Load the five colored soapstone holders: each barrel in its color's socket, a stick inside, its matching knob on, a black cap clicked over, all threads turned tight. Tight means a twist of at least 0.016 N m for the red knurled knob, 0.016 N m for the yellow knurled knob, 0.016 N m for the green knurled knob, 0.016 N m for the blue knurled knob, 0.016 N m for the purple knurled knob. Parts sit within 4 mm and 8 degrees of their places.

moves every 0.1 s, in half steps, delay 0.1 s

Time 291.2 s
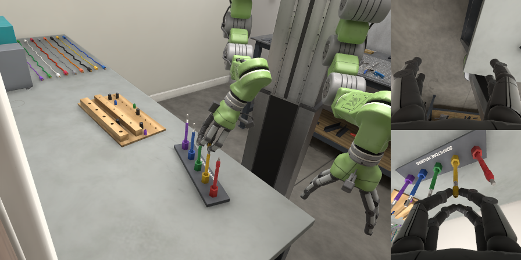C533 R517625425457590498503500400007t518488646i518512646m482506646r482496646e545582502 L594624366500600500424500565126t518574647i518426647m482426647r482574647e613580438

R499496504
hold
hold
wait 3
R502500501
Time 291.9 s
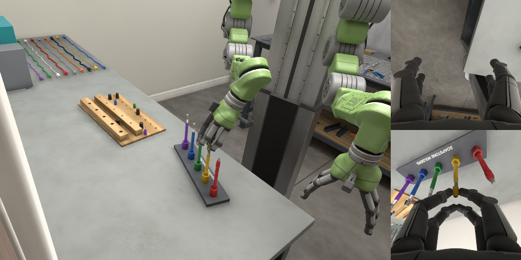C533 R517625425457590499503500400007t518488646i518512646m482506646r482496646e545582502 L594624366500600500424500565126t518574647i518426647m482426647r482574647e613580438

R503502502
R502506504
R501508503
R499508502
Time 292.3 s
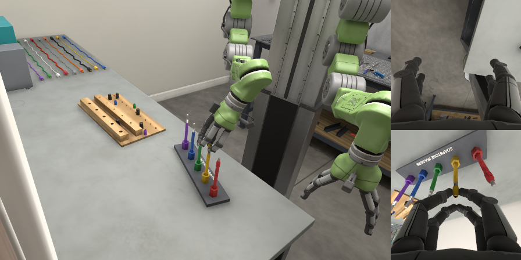C533 R517626425457590499503500400007t518488646i518512646m482506646r482496646e546582502 L594624366500600500424500565126t518574647i518426647m482426647r482574647e613580438

R499508502
R499508504
R499504504
hold
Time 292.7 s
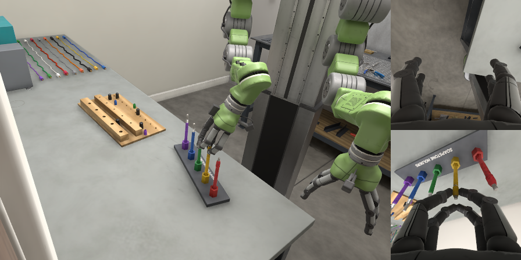C533 R517628425457590499503500400007t518488646i518512646m482506646r482496646e546583503 L594624366500600500424500565126t518574647i518426647m482426647r482574647e613580438

R501500503
hold
hold
hold
R499496502t500508497i500490497m500489495r500512495
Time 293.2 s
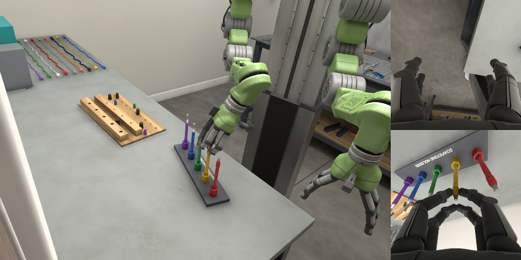C533 R517628425457590499503500400007t518488646i518512646m482506646r482496646e546583503 L594624366500600500424500565126t518574647i518426647m482426647r482574647e613580438

Rt500503499i500496499m500496498r500504498
Rt500499500i500500499m500501500r500499500
Ri500501499m500501500r500499500
Rt500498500i500501500m500502500r500498500
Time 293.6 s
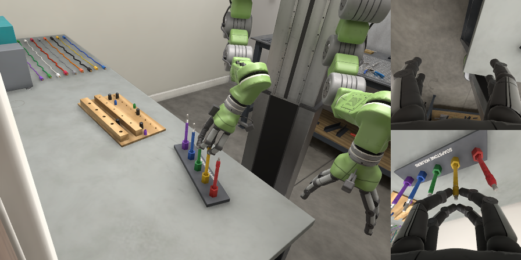C533 R517628425457590499503500400010t518487646i518513646m482508646r482494647e546583503 L594624366500600500424500565126t518574647i518426647m482426647r482574647e613580438

Rt500498500i500502500m500502500r500498500
Rt500495500i500505500m500506500r500494500
Rt500495500i500506500m500509500r500489500
Rt500497500i500503500
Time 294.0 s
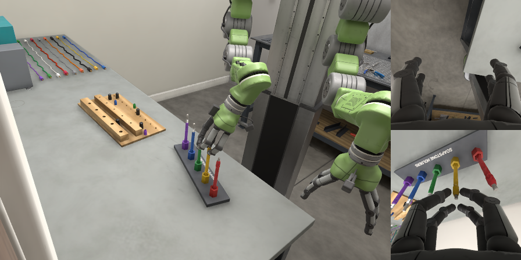C533 R517628425457590499503500400017t518483646i518516646m482511646r482491647e546583503 L594624366500600500424500565126t518574647i518426647m482426647r482574647e613580438

R501500503r500493500
hold
hold
hold
R499500502502482494500
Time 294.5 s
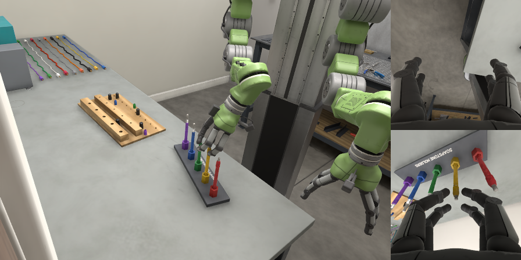C533 R517628425457590499503500400021t518481646i518519646m482518646r482482647e546583503 L594624366500600500424500565126t518574647i518426647m482426647r482574647e613580438

R497500501502460487500
R497502498504434483500
R499502494507412483500
R502502494511400481500
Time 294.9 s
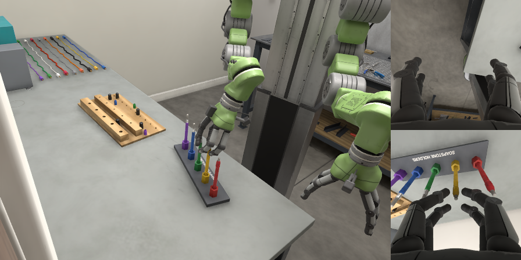C533 R517628424467594489532501405021t518481646i518519646m482518646r482482647e544584507 L594624366500600500424500565126t518574647i518426647m482426647r482574647e613580438

R504502491515394481500
R507504490519390486500
R510504492521390490500e482464466
R515504496521390495500
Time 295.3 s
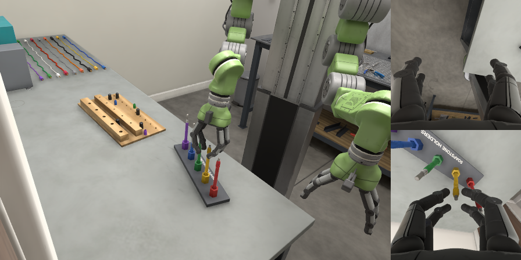C533 R518629422489598483585500447021t518481646i518519646m482518646r482482647e541582506 L594623366500600500424500565126t518574647i518426647m482426647r482574647e613580438

R517502500520390499500
R517500504517390504500
R516500509513390506500
R513500513507390505500
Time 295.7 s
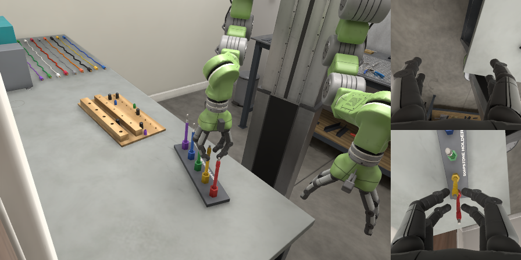C533 R522630421501600495596500527021t518481646i518519646m482518646r482482647e539574499 L594624366500600500424500565126t518574647i518426647m482426647r482574647e613580438

R511500515502390501500
R508500517500390500500e504480512
R505498521500390500500e503488514
R501498520500390500500e501504516
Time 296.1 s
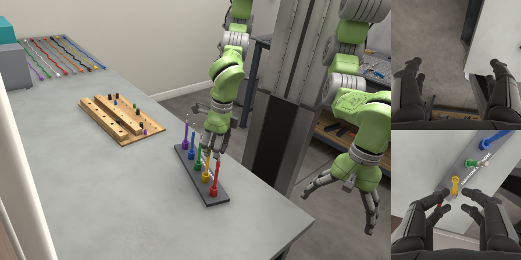C533 R525631424500600500535500594021t518481646i518519646m482518646r482482647e540570500 L594624366500600500424500565126t518574647i518426647m482426647r482574647e613580438

R498500521500390500500e501510513
R495498518500390500500e499508512
R491498516500390500500e498508511
R490500515501396498500e497504508
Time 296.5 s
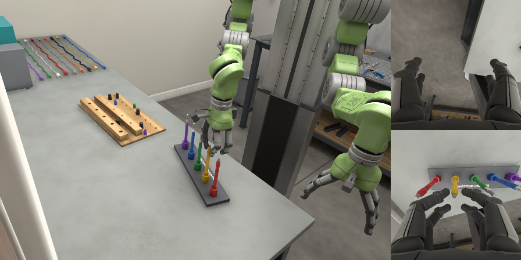C533 R525630428500600500454500589021t518481646i518519646m482518646r482482647e540571503 L594624366500600500424500565126t518574647i518426647m482426647r482574647e613580438

R489500512501408498500t500503500i500498500m500498500r500503500e497500505
R492498509500430500500t500505500i500496500m500495500r500505500e498498503
R494498505500452500500r500505500e499502502
R495500504500476500500t500505500i500496500m500495500r500505500e498506499 Le498500499
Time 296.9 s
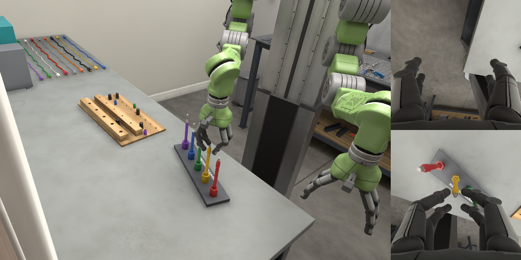C533 R522630430500600500409500540017t518484646i518517646m482517646r482484647e540572505 L594624366500600500424500565126t518574647i518426647m482426647r482574647e613580438

R498500503i500496500m500496500
Ri500496500
Rt500504498i500494497m500494497r500507497
Rt500509496i500487494m500488494r500513494
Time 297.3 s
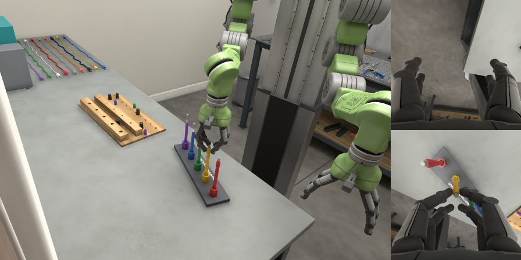C533 R522631430500600500405500530010t518488647i518514647m482511646r482489647e540573505 L594624366500600500424500565126t518574647i518426647m482426647r482574647e613580438

R501498503500502500500t500510495i500486494m500487494r500514494
R503498502500518500500i500488495m500491496r500509496
R506498499500542500500t500511495i500486494m500490495r500510495
R509500497499570502500t500507497i500490496m500494498r500506497
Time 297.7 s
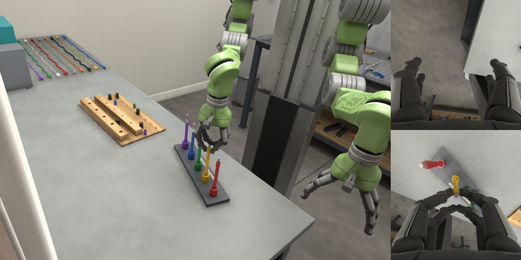C533 R522631430500600501408500540007t518489646i518513646m482506644r482494644e540573505 L594624366500600500424500565126t518574647i518426647m482426647r482574647e613580438

R512500493499594502500t500506498i500492497m500496499r500504498
R511498491498608499500t500507497i500490496m500494498r500506497
R509498487498614499500t500509497i500488496m500492497r500508497
R506500485500616500500t500510496i500487495m500491496r500509496
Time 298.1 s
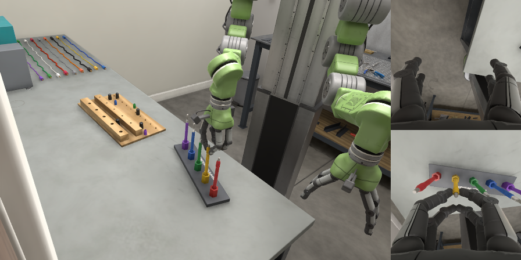C533 R525631427500600500458500591008t518489646i518513646m482506644r482494644e540576503 L594624366500600500424500565126t518574647i518426647m482426647r482574647e613580438

R500498486500616500500i500485494m500490495r500510495
R497498486500618500500t500509496i500486494m500491496r500509496
R495498487500618500500t500508497i500488495m500493497r500508497
R489498488500616500500t500507497i500489496m500494498r500506498
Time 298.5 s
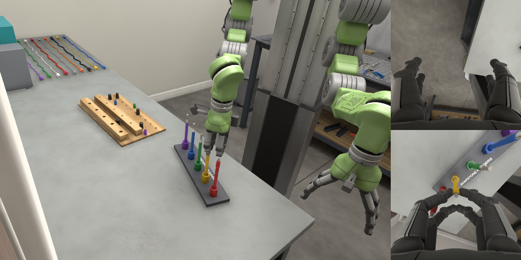C533 R525631423500600500543500590007t518489646i518513646m482506644r482494644e540580499 L594624366500600500424500565126t518574647i518426647m482426647r482574647e613580438

R487498491500616500500i500490496m500495498
R485498494500616500500t500506497i500491496r500505497e493504485
R482498498500618500500i500491497m500496498r500504498
R482500502500618500500i500492497
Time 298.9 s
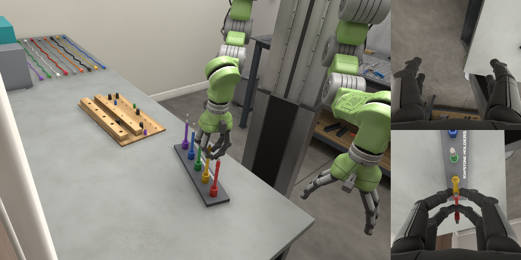C533 R522630421500600500594500534008t518489646i518513646m482506644r482494645e538582495 L594624366500600500424500565126t518574647i518426647m482426647r482574647e613580438

R482498505500618500500r500505498
R483498510500616500500t500507497i500490496m500494497r500506497
R487498513500616500500t500508497i500489496m500493497r500507497
R489498517502616501500i500488496
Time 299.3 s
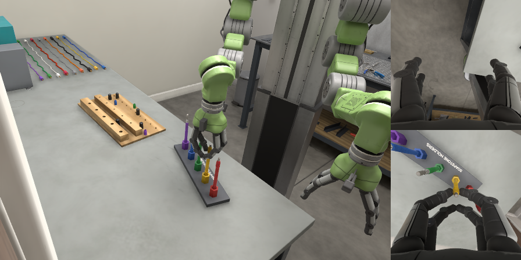C533 R518631422501600500579499439008t518489646i518513646m482506644r482494644e537585495 L594624366500600500424500565126t518574647i518426647m482426647r482574647e613580439

R490498518502616501500i500488495r500508497
R494500520500616500500r500507497
R498500521500616500500i500489496
R504498519500610500500t500507497i500490496m500494498r500506497
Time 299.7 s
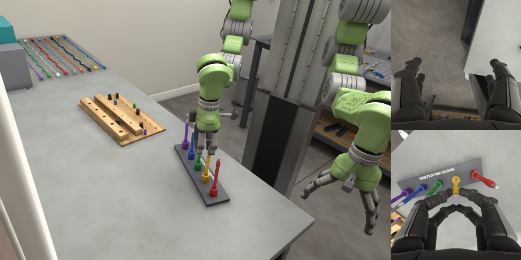C533 R516631425500600500503500400008t518489646i518512646m482506644r482494644e536589496 L594624366500600500424500565126t518574647i518426647m482426647r482574647e613580439

R505498518500598500500t500505498i500493497m500496498r500504498
R505500513500574500500t500502499i500497499m500499499r500501499
R504500508500550500500t500499500i500501500m500501500r500499500
R502498504500526500500t500499500i500501500m500501500r500499500
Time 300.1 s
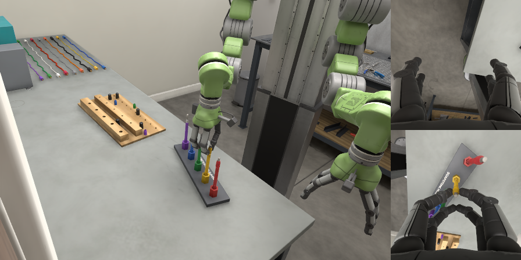C533 R517631428500600500442500419009t518488646i518513646m482507644r482494645e537593498 L594624366500600500424500565126t518574647i518426647m482426647r482574647e613580438

Rt500498500i500502500m500502500r500498500
Rt500498500i500502500m500502500r500498500
Rt500496500i500504500m500504500r500496500
Ri500503500m500506501r500493501
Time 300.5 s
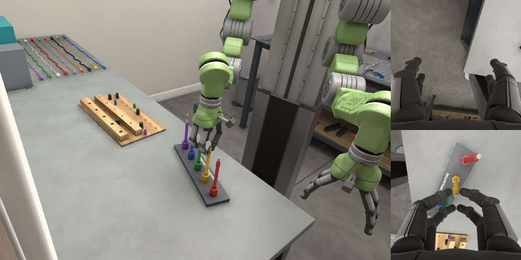C533 R517631428500600500436500423014t518486646i518515646m482509644r482492645e537593498 L594624366500600500424500565126t518574647i518426647m482426647r482574647e613580438

Ri500501500m500506501r500493501
R501498503500496500500m500505501r500494501
R499498502500480500500m500504501r500496501
R497500498500458500500i500501500m500503501
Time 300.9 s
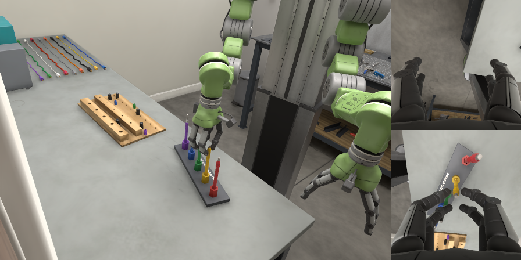C533 R517630428500600500439500421018t518483647i518517646m482515645r482484646e537593498 L594624366500600500424500565126t518574647i518426647m482426647r482574647e613580438

R495500494500430500500i500501500e497482493
R495498489500406500500
R497498486500392500500
R501500484498388499500
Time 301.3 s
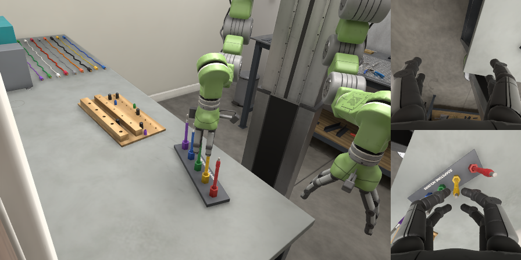C533 R516631426500600501493501400019t518483647i518518646m482517646r482483646e537590497 L594624366500600500424500565126t518574647i518426647m482426647r482574647e613579439

R506498485498384499500
R509498487500382500500
R511498491499384502500
R515498493498384499500
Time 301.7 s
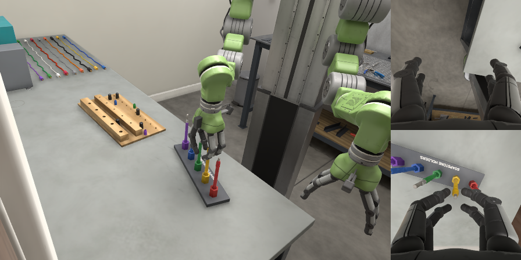C533 R518631422500600501572500431019t518483647i518518646m482517646r482483646e537587495 L594624366500600500424500565126t518574647i518426647m482426647r482574647e613580439

R517498497500384500500
R517498500500384500500
R517498504498384499500
R518498510498382499500
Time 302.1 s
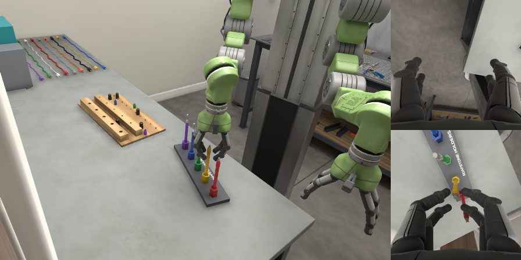C533 R521631421500600500599500512019t518483647i518518646m482517646r482483646e538583494 L594624366500600500424500565126t518574647i518426647m482426647r482574647e614580439

R515498513500382500500
R514500515500384500500
R510500517500384500500e506480516
R506498519500384500500
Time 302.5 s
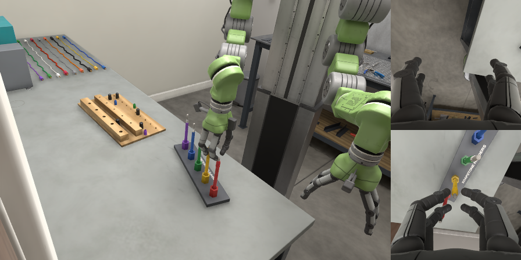C533 R525631423500600500553500585019t518483647i518518646m482517646r482483646e539581497 L594624366500600500424500565126t518574647i518426647m482426647r482574647e613580439

R504498519500384500500
R500500522500384500500
R495500521498382499500
R492498519501384498500
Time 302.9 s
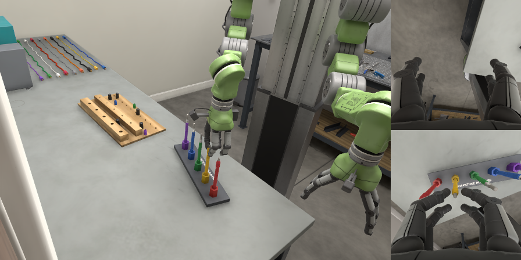C533 R525631427500600500468500595019t518483647i518518646m482517646r482483646e540577502 L594624366500600500424500565126t518574647i518426647m482426647r482574647e613580439

R489498517500392500500
R487500513500400500500t500503500i500498500m500498500r500502500
R490500508500424500500t500505500i500496500m500496500r500504500
R494498505500450500500
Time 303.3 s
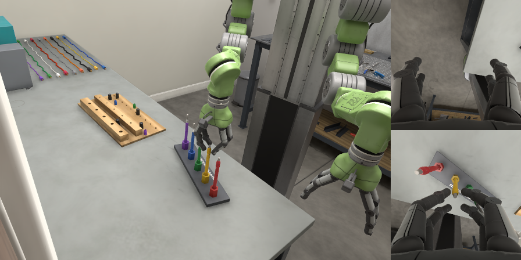C533 R523631429500600500414500551018t518483647i518518646m482517646r482483646e540574504 L594624366500600500424500565126t518574647i518426647m482426647r482574647e613580439

R497498505500474500500t500504500i500496500m500496500r500504500
Rt500501500i500498500m500499500r500501500
Rt500505498i500493498m500493498r500507498
Rt500510495i500486494m500487494r500513494
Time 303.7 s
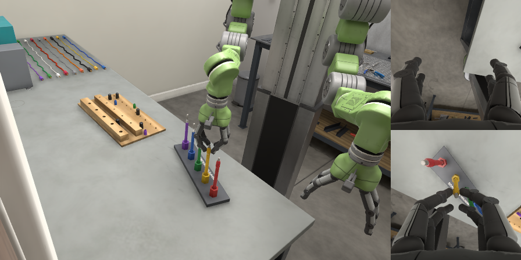C533 R522631430500600500404500529011t518488647i518514647m482513646r482487646e540573505 L594624366500600500424500565126t518574647i518426647m482426647r482574647e613580439

R502498501500504500500t500513494i500481491m500483492r500517492
R503498499500520500500i500483492m500488494
R506498499500542500500i500483492r500511495
R509500497499570502500t500513495i500482492m500489495
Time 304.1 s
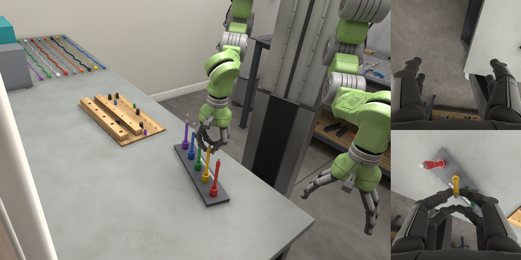C533 R522631430500600501408500540007t518489646i518513646m482506643r482495643e540573504 L594624366500600500424500565126t518574647i518426647m482426647r482574647e613580439

R512500493499594502500
R511498491500608500500
R508498488498614499500t500511495i500483493m500490496r500510496
R505498486498618499500t500510495i500485493m500492496r500508496
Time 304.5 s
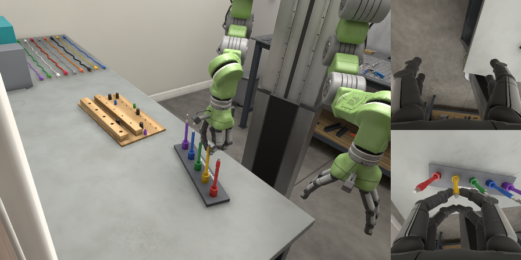C533 R525631427500600500457500590007t518490646i518513646m482506643r482494643e540576503 L594624366500600500424500565126t518574647i518426647m482426647r482574647e613580439

R500498486500618500500t500509496i500486494m500493497r500507497
R497498486500616500500i500487495m500494497r500506497e497506479
R495498487500616500500t500508497m500494498
R491498489500618500500i500488496m500495498r500505498
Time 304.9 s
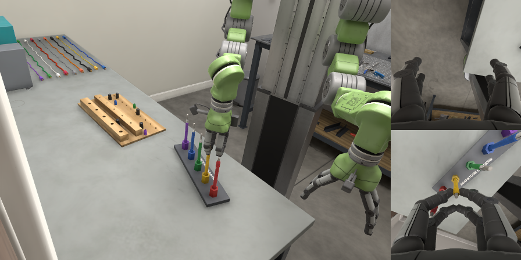C533 R525631423501600500543500590007t518489646i518513646m482506644r482494644e540579499 L594624366500600500424500565126t518574647i518426647m482426647r482574647e613580439

R487498491500618500500i500488495
R485500494500616500500m500495498
R482500498500616500500t500507497i500489496r500504499
R483498500500616500500i500490496m500497499r500503499
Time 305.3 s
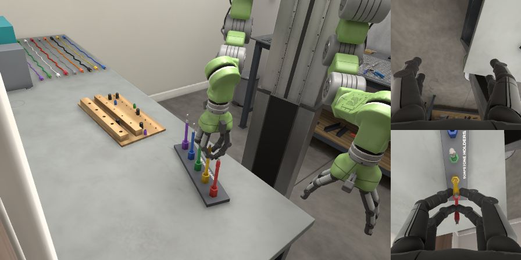C533 R522631421500600500597500523008t518489646i518513646m482506644r482494644e538582496 L594624366500600500424500565126t518574647i518426647m482426647r482574647e613580439

R482498505500616500500
R483498510500618500500i500491497
R485498514500616500500t500506498m500498499r500503499
R487498515500616500500r500502499
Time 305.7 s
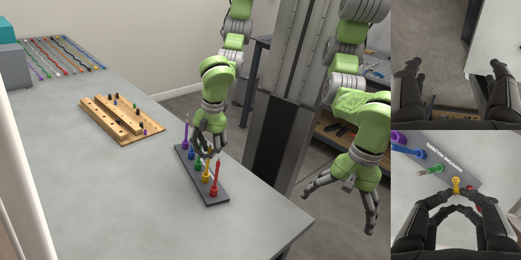C533 R518631422500600500580499439008t518489646i518513646m482507644r482494644e537586495 L594624366500600500424500565126t518574647i518426647m482426647r482574647e614580439

R490500518502618501500t500505498i500491497
R494500520500618500500i500492497m500498499r500501499
R498498521500616500500i500493497m500499499
R504498519500608500500t500505498
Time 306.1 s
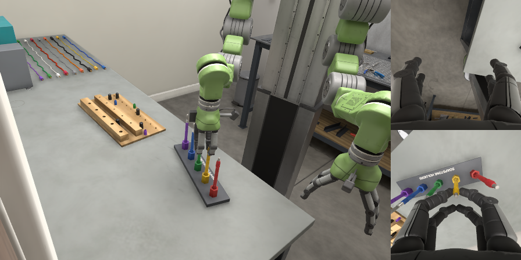C533 R516631425500600500503500400008t518489647i518513646m482507644r482493644e536590496 L594624366500600500424500565126t518574647i518426647m482426647r482574647e614580439

R506498516500598500500t500503498i500495498m500499500r500501500
R505498513500576500500t500501499i500498499m500499500r500501500
R503498509500550500500t500499500i500501500m500500501r500499500
R504500505500524500500t500499500m500501500r500499500
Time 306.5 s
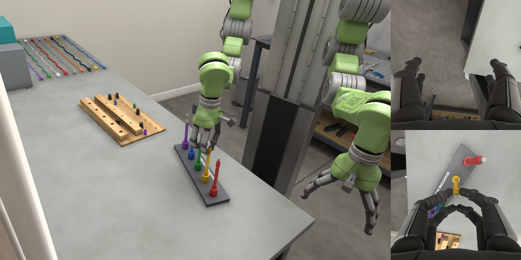C533 R517630428500600500442500419010t518488646i518514646m482507644r482493644e537593498 L594624366500600500424500565126t518574647i518426647m482426647r482574647e613580439

R501500503t500498500i500502500m500502500r500498500
R501498503500500500500t500498500i500502500m500503500r500497500
Rt500495500i500504500m500505500r500495500
Ri500503500m500506501r500493501
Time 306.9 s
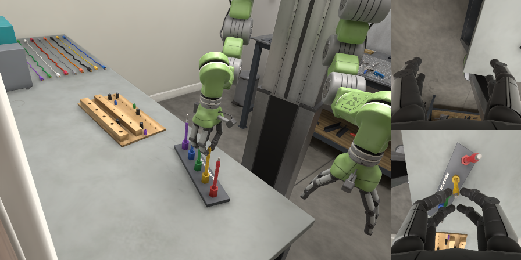C533 R517631428500600500436500423014t518486647i518516647m482509645r482491644e537593499 L594624366500600500424500565126t518574647i518426647m482426647r482574647e613580439

Ri500501500m500506502r500494502
R499500502500496500500m500505502r500495502
R497500501500480500500e498490499
R497498498500460500500
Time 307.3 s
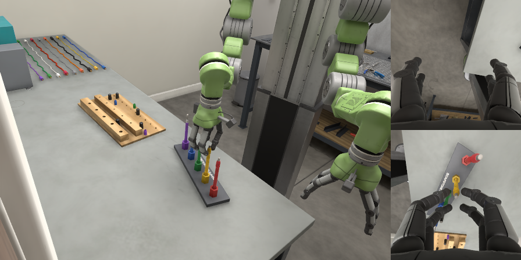C533 R517631428500600500439500421020t518482647i518518647m482516646r482484646e537593498 L594624366500600500424500565126t518574647i518426647m482426647r482574647e613580439

R495498494500430500500m500501500r500499500
R495498489500406500500m500501500
R497498486498392499500
R501498484498386499500
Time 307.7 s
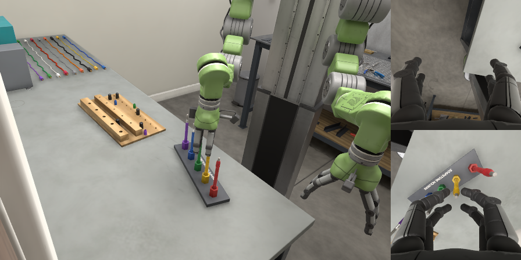C533 R516631426500600500492500400020t518482647i518518647m482517647r482483646e537590497 L594624366500600500424500565126t518574647i518426647m482426647r482574647e613580439

R505498486500384500500
R509498487500382500500
R512500489500384500500
R515498493500384500500
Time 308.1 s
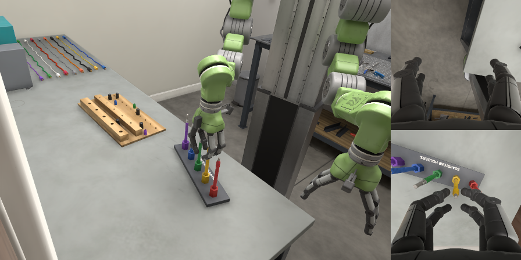C533 R517631422500600500572500431020t518482647i518518647m482517647r482483646e537587495 L594624366500600500424500565126t518574647i518426647m482426647r482574647e613580439

R517498497498382499500
R519498501498382499500
R517498504499384502500
R516500509500384500500
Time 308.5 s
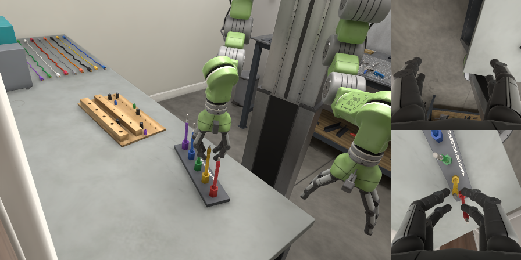C533 R521631421500600500600500501020t518482647i518518647m482517647r482483646e538584495 L594624366500600500424500565126t518574647i518426647m482426647r482574647e614580439

R517500511500384500500e507480512
R514498515500384500500
R509498518500384500500
R506498519498384499500
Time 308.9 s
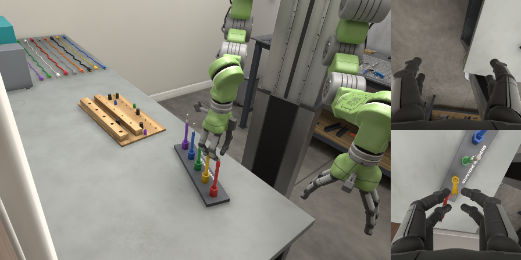C533 R524631423500600500553500585020t518482647i518518647m482517647r482483646e540580497 L594624366500600500424500565126t518574647i518426647m482426647r482574647e613580439

R504500519500384500500
R500498522500384500500
R495498521501384498500
R490500518500384500500
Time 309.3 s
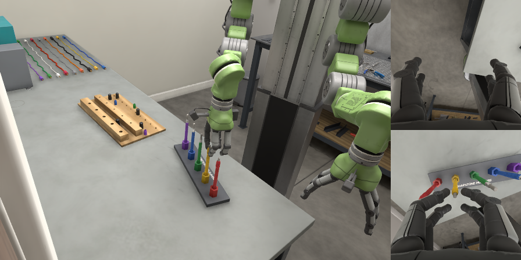C533 R525630427500600500469500595020t518482647i518518647m482517647r482483646e540577502 L594624366500600500424500565126t518574647i518426647m482426647r482574647e613580439

R490500515500390500500
R488500514500402500500t500503500i500497500m500497500r500502500
R489498509500424500500t500505500i500495500m500495500r500504500
R494498505500450500500t500505500
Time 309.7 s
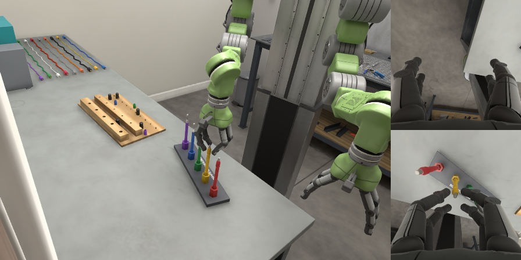C533 R523631430500600500411500546017t518483647i518517647m482516647r482483646e540574504 L594624366500600500424500565126t518574647i518426647m482426647r482574647e613580439

R498498503500474500500t500505500i500495500m500495500r500504500
Rt500502499i500497499m500497499r500503499
Rt500507497i500490496m500490496r500509497
Rt500511495i500483492m500485493r500515493
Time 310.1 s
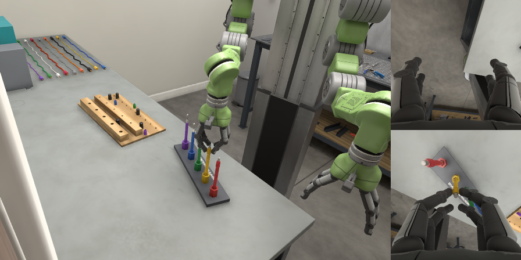C533 R522631430500600500404500530010t518487647i518513647m482511646r482488646e540573505 L594624366500600500424500565126t518574647i518426647m482426647r482574647e613580439

Rt500512495i500482492m500485493r500515493
R499498502500504500500i500483492m500490495r500510495
R502498501500520500500i500484493
R507498500500542500500t500510495i500485493m500492496r500509496
